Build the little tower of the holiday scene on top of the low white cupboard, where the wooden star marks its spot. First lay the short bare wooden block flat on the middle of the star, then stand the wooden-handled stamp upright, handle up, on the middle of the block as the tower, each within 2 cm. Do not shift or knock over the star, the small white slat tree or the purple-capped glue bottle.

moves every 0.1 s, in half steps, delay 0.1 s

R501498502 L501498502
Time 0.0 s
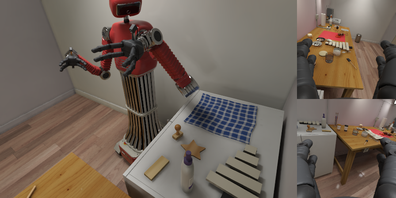C533 R371599511538507408410478461126t518426647i518574647m482574647r482426647e388655605 L464552391437507423423482561126t518574647i518426647m482426647r482574647e544616450

L504506498502500499500t500496500i500504500m500504500r500496500
L506518493503502497500t500493500i500508500m500508500r500492500
L513538484507502491500t500490500i500510500m500510500r500490500
L519558477509504485500t500489500i500510500m500510500r500490500
L525574471512504482500t500491500i500510500m500510500r500490500
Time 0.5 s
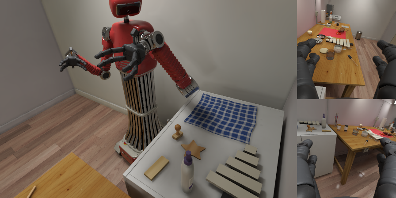C533 R371599511538507408410478461126t518426647i518574647m482574647r482426647e388655605 L466558389437513424423483561115t518565647i518435647m482435647r482565647e545618452

L528586467516504481500t500493500i500511500m500511500r500489500
L531592466518504480500t500495500i500511500m500511500r500489500
L531594466517506478500t500495500i500511500m500511500r500489500
L531594466515506479500t500494500i500511500m500511500r500489500
L534596467517504478500t500493500i500510500m500510500r500490500
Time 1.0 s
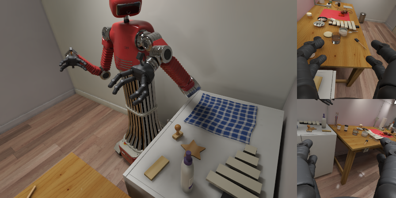C533 R371599511538507408410478461126t518426647i518574647m482574647r482426647e388655605 L473579382437531429423488563090t518555647i518449647m482449647r482551647e549623459

L534596467517504478500t500492500i500505500m500505500r500495500
L534592467517504478500t500491500i500504500m500504500r500496500
L535592469517506478500t500499500i500501500m500501500r500499500
L537594468517506478500t500496500i500513499m500513499r500487499e510494503
L539592469517504478500t500502500i500501500m500501500r500499500e506492500
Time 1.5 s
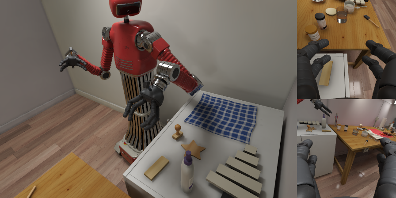C533 R371599511538507408410478461126t518426647i518574647m482574647r482426647e388655605 L482608372442555440425493566071t518545647i518458647m482458647r482542647e554623463

L539590469517504478500t500498500
L539592469517504478500t500498500i500498500m500498500r500502500
L539592469517506478500t500496500i500497500m500497500r500503500
L538586472515504479500
L535576475513504479500
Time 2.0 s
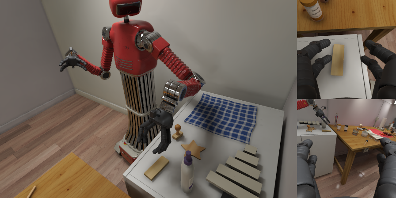C533 R371599511538507408410478461126t518426647i518574647m482574647r482426647e388655605 L492631365451572451427497568066t518543647i518461647m482461647r482539647e556619461

L528560480511504485500i500499500m500499500r500501500e493488483
L522540485508502488500
L512522493
L506506498501500497500
hold
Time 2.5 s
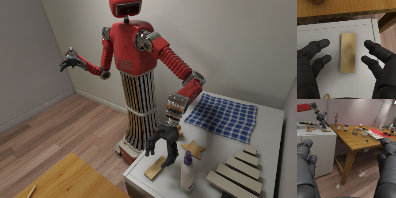C533 R371599511538507408410478461126t518426647i518574647m482574647r482426647e388655605 L498645361460582459428500570066t518541647i518459647m482459647r482541647e555615458

hold
hold
hold
L501496502
L499494503
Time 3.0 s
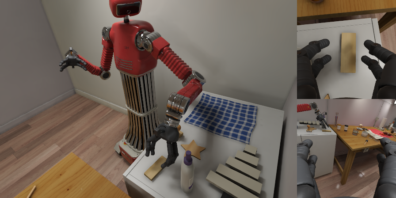C533 R371599511538507408410478461126t518426647i518574647m482574647r482426647e388655605 L498646361460582459429500570066t518541647i518459647m482459647r482541647e555615458

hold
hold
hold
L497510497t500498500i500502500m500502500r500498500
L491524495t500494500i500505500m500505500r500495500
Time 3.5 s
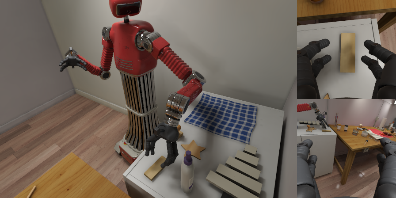C533 R371599511538507408410478461126t518426647i518574647m482574647r482426647e388655605 L498645361460582459429500570066t518541647i518459647m482459647r482541647e555615458

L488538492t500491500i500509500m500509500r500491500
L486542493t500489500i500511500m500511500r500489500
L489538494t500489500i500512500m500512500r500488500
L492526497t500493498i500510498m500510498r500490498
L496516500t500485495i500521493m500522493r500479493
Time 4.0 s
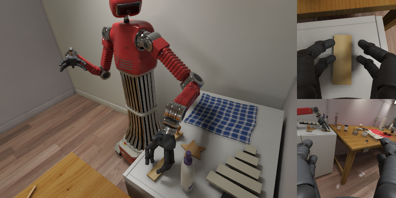C533 R371599511538507408410478461126t518426647i518574647m482574647r482426647e388655605 L495654359460582459429500570044t518529647i518470647m482469647r482530647e552617457

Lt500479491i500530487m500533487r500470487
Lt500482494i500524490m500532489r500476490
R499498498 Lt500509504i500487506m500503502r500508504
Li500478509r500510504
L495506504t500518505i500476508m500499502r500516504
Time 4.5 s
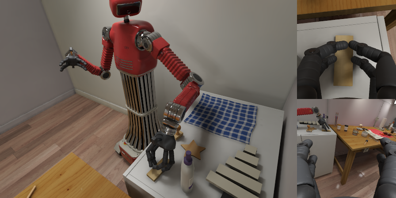C533 R372599511538507408410478461126t518426647i518574647m482574647r482426647e388655605 L495654358461582458428502570010t518515643i518490642m482472645r482518644e552617457

L497502503t500513501i500484502m500496502r500513501
L501496502504502505500t500512501i500487501m500492502r500511500
L507490501504502505500t500512500i500487500m500487501r500509499
L512488502t500509500i500490500m500485500r500508499
L514488503m500491499r500505500e501502502
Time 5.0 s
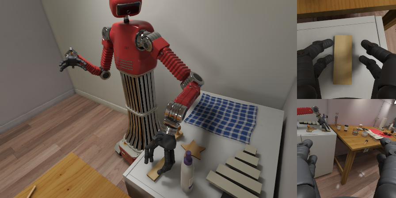C533 R371599511538507408410478461126t518426647i518574647m482574647r482426647e388655605 L495654359459582460429499570054t518535647i518466647m482465648r482536647e552617457

L510492503m500498499
L504494500m500502499
Lm500503500
hold
Lt500498500i500502500r500498500
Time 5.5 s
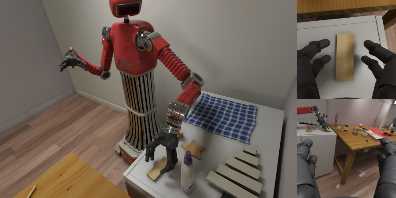C533 R371599511538507408410478461126t518426647i518574647m482574647r482426647e388655605 L497652359459582460429499570065t518541646i518460646m482458646r482541647e553617457

L501506497t500497500i500503500m500504500r500496500
L500514496t500494499i500509499m500509499r500491499
L500518496499498498500t500499500i500501500m500501500r500499500
L500516496t500497500i500503500m500502500r500498500
L499510498t500495501i500504501m500503501r500497501
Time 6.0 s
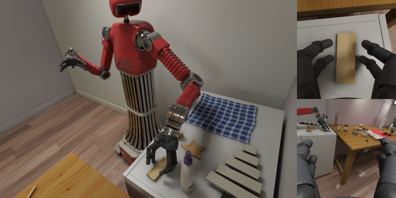C533 R371599511538507408410478461126t518426647i518574647m482574647r482426647e388655605 L497655358460582460429499570056t518537646i518465646m482464646r482536646e552618457

Lt500491500i500508500m500508500r500492500
Lt500490500i500505500m500511500r500490500
Lt500495500i500505500m500505500r500495500
Lt500496500i500505500m500505500r500495500
Lt500494498i500511497m500510497r500489497
